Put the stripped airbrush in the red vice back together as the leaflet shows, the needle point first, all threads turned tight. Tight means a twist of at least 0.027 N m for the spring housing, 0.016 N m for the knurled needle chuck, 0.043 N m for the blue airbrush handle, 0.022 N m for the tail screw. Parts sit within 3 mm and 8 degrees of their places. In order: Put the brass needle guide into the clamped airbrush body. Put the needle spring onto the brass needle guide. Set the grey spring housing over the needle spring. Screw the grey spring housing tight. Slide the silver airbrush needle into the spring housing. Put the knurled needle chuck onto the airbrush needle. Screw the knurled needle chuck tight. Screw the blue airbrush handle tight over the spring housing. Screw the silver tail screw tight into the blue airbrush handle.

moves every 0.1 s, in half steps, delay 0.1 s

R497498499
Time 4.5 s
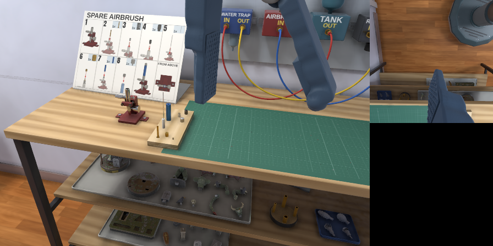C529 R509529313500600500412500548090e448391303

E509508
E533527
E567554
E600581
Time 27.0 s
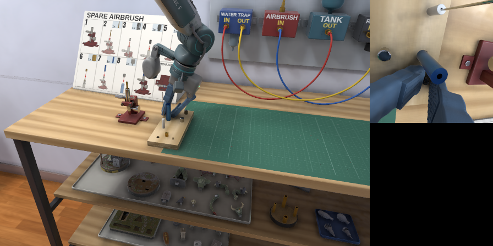C529 R485599438468594511411466531011e461476374

R494500500495500487500
R499500498493500479500
R499502498491500476500
R499502498491498476500
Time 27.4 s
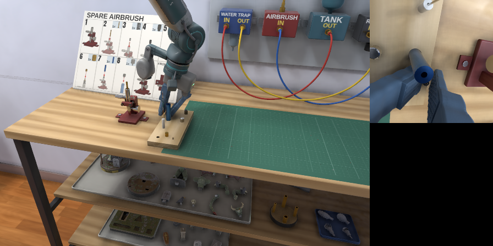C529 R484600438478597508408477533011e457471377

R501502497493498479500
R499500498495500487500
R499498498497500491500
hold
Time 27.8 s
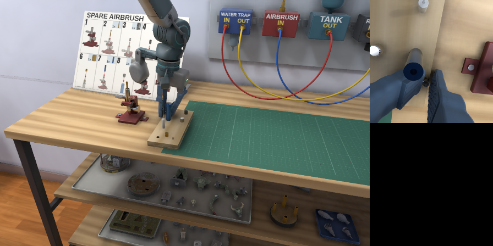C529 R485601438490599503406490533011e453469379

hold
hold
R497498499500500500495
hold
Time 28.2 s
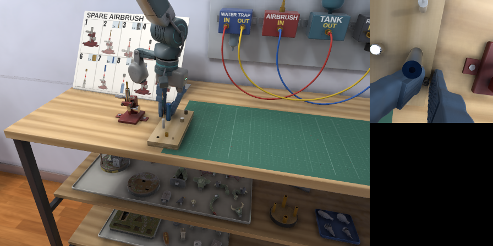C529 R485601438492600502406491533008e453469380

hold
hold
hold
hold
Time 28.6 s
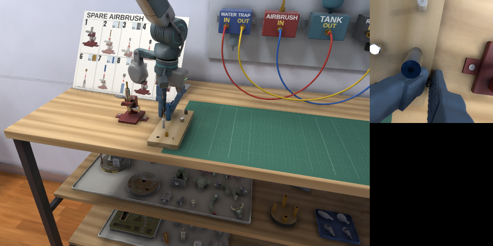C529 R485601438492600502406491533007e453469380

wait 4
R501498496
hold
hold
hold
R497480499
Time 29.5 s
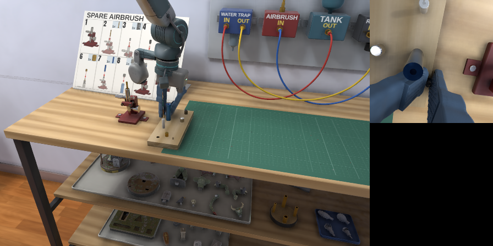C529 R485601438492600502406491533007e453469379

R497462499
R496434499
R490418497500502500500
R482402498499504498500
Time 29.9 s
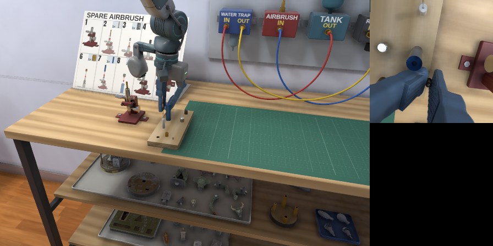C529 R484592438492600503406492533007e452458378

R471400496499506496500
R460402496499508496500
R448412494497508497500
R435440494497508497500
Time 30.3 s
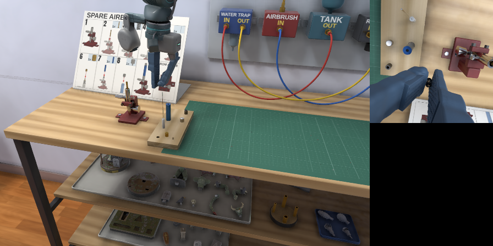C529 R478572437495600503407494537007e445439376

R425470492
R429486492497504499500
R442488493499504498500
R462494493
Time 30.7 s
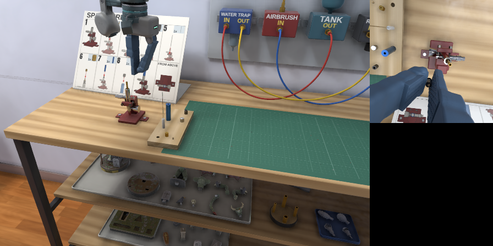C529 R464566436497600501409496541007e436430376

R476500496500502500500
hold
R496498497
hold
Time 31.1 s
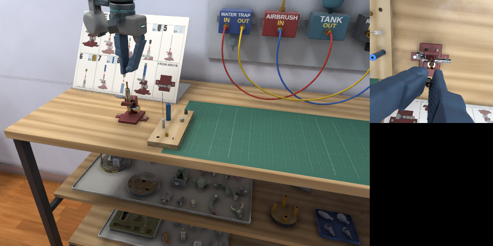C529 R460566435497600501410497542007e435430377

hold
R499498498
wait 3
R496508495
R493520494
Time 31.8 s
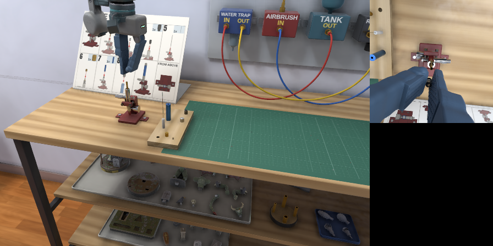C529 R459566435497600501409497542007e435430377

R492526493
R495524494
R496518495
R496512497
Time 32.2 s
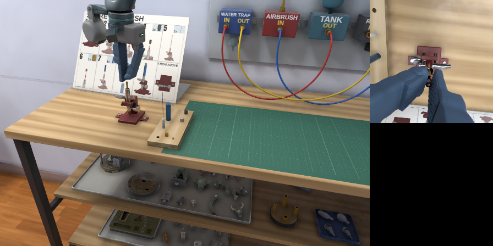C529 R458572434497600501409497542007e435433378

R499506498
hold
hold
hold
R499500498
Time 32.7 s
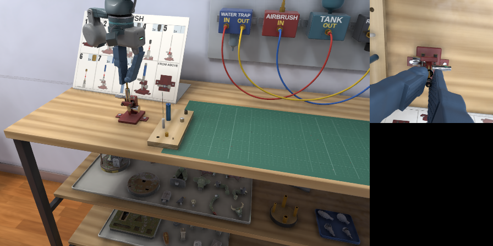C529 R458573434497600501409497542007e435434379

R499504498
R499508498
R499508498
R499510498
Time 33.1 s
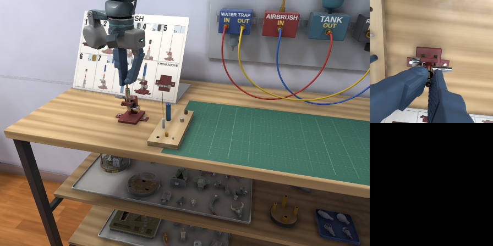C529 R458575434497600501409497542007e436435379

R499510498
R499506498
hold
hold
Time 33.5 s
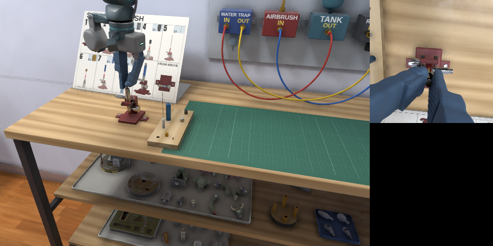C529 R458577434497600501409497542007e436436380

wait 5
R499498498501500502507
hold
hold
hold
R499496498
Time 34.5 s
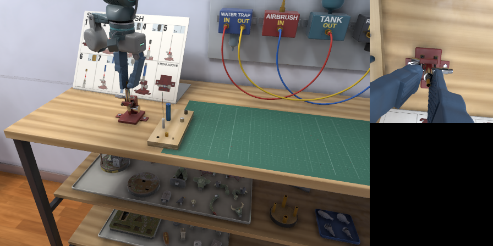C529 R458577434496600502410496542014e436437380

R497494499
R497490499
R497476499
R504458498
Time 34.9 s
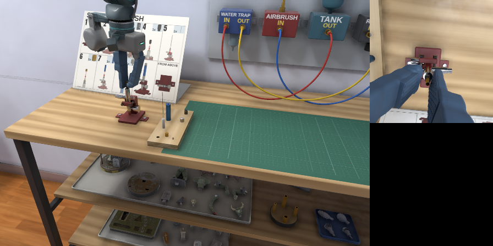C529 R458576434496600502410496542014e436435379

R520440499504498503500
R540446501503498507500
R567484502506498513500
R588526503508498516500
